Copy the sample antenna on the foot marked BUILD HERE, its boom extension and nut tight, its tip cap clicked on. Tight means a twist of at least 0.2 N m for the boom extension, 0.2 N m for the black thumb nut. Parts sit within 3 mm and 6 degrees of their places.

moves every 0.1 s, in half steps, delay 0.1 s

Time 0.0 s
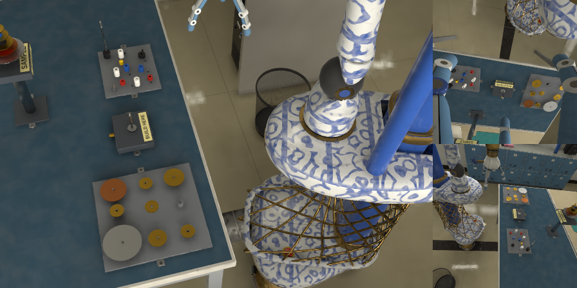C555 R513712502501600500492500400142t500418647i571541647m429541647e588646472

hold
B502497503
B508488513
B516477525
B523466536
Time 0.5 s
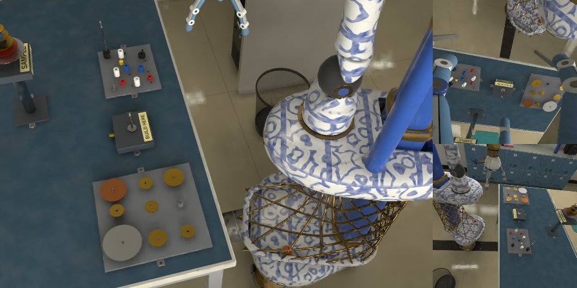C555 R512712502501600501493501400142t500418647i571541647m429541647e587646474

B529459544
B533454550
B535451553
B535451553
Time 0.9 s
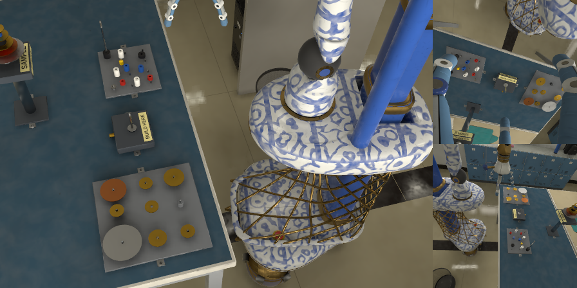C555 R497712508501600500506500400142t500418647i571541647m429541647e576646490

B533455549
B528461543
B522469534
B515478523
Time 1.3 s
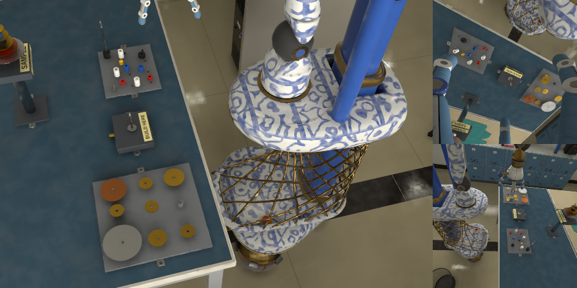C555 R477712512501600500522500402142t500418647i571541647m429541647e560646506

B506490511
hold
hold
hold
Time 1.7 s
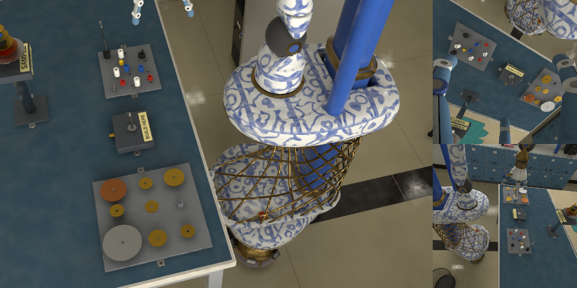C555 R474712512501600501525500403142t500418647i571541647m429541647e555646510

hold
hold
R489508506t500502500i499499500m501499500
R472518514499500502500t500507500i494497500m506497500
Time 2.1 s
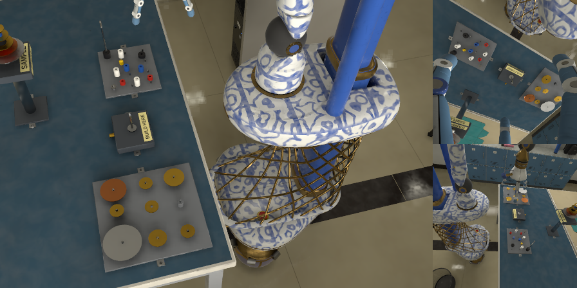C555 R474712513501600500525500403142t500418647i571541647m429541647e555646510

R455532524499502502500t500512500i490494500m510494500
R444546530500504500500t500511500i490495500m510495500
R436560533500506500500t500508499i491495499m509495499
R433568534501508503500t500506500i491495500m509495500
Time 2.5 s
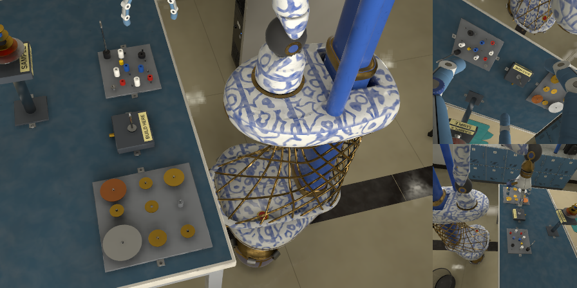C555 R464720518501600500523500403122t500431647i560535647m440535647e545647507

R438574534501508503500t500505500i491494500m509494500
R443576532501510503500t500506500i490494500m510494500
R446580529502512501500t500507500i490494500m510494500
R447582527502510501500t500508500i490494500m510494500
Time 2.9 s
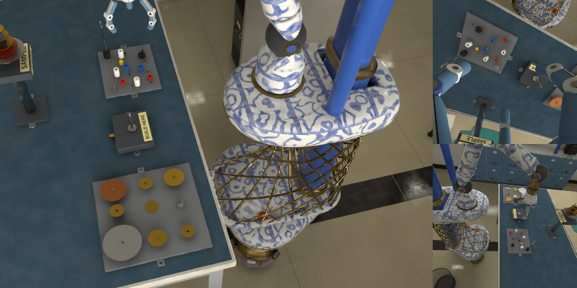C555 R450737525501600500516500401099t500438647i548528647m452528647e528651505

R450586524499510502500t500508500i490494500m510494500
R455588524499512502500t500508500i490494500m510494500
R460590522501512503500t500508500i489494500m511494500
R464592517501510503500t500508500i489494500m511494500
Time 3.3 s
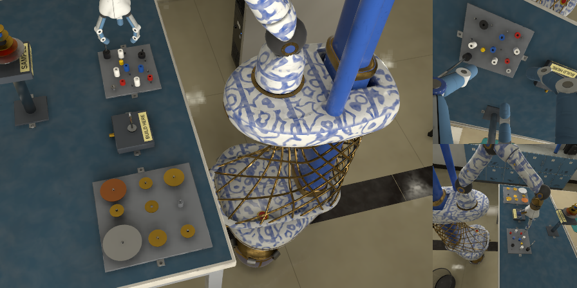C555 R440756531501600500508500400074t500449647i536521647m464521647e511660505

R470596515501508503500t500511500i489494500m511494500
R475598513501508503500t500512500i489494500m511494500e447548501
R481590509499506502500t500512500i490494500m510494500e454546500
R489580506499504502500t500512500i495497500m505497500
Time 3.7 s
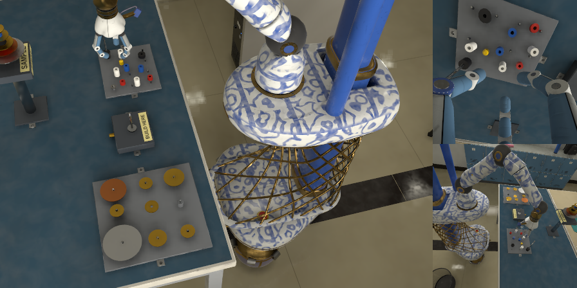C555 R434776534501600500502500400046t500462647i523514647m476514647e499670506

R494562504t500512500i497498500m503498500
R498540499t500504500i497498499m503498499
R501518498t500507497i488493494m512493494
Rt500503500i499500500m501500500
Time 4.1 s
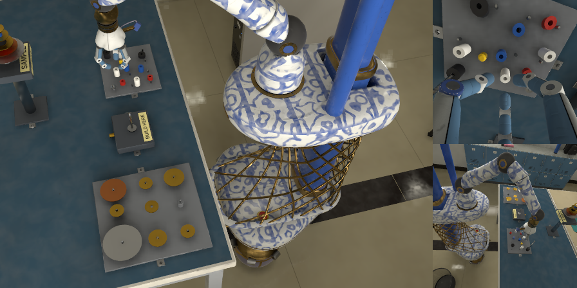C555 R433788534500600500501500400030t500473647i518510646m482510646e492677507

Rt500505499i496498499m504498499
Rt500513495i487493493m513493493
R500502500t500502500i504502501m496502501
R500516500t500498502
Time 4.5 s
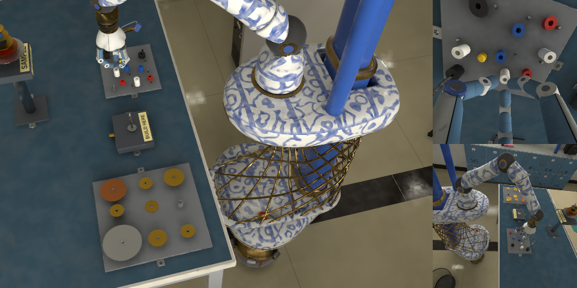C555 R433788534500600500501500400007t500484643i508505642m492505642e492677507

R500528500
R500530500
R500522500i502501501m498501501
R500510500
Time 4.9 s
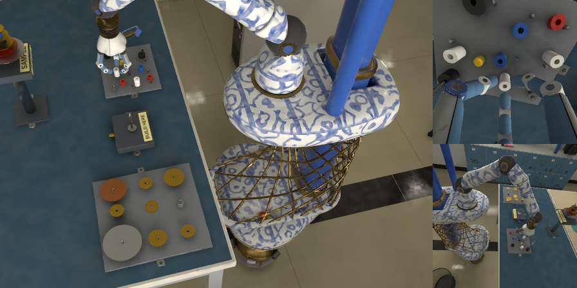C555 R433794534500600500501500400026t500479646i518510646m482510646e490679508

hold
hold
R500500500t500505500i496497500m504497500
hold
Rt500505500i495497500m505497500
